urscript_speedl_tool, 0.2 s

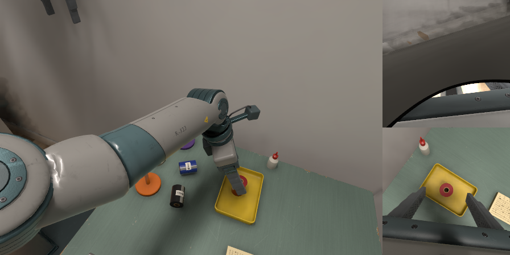R 136 523 346, 39 92 2, 4 0 -100, 100. L -440 280 819, 0 100 0, 85 0 -53, 128. Camera 1426, 1 71 70, 100 -2 0

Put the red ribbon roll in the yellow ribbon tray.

speedl(in_tool([0.009, -0.001, -0.104, -0.02, 0.00, -0.01]), a=5) # right
rq_move(50) # right
speedl(in_tool([0.000, -0.001, 0.000, 0.00, 0.00, 0.00]), a=5) # left
rq_move(0) # left
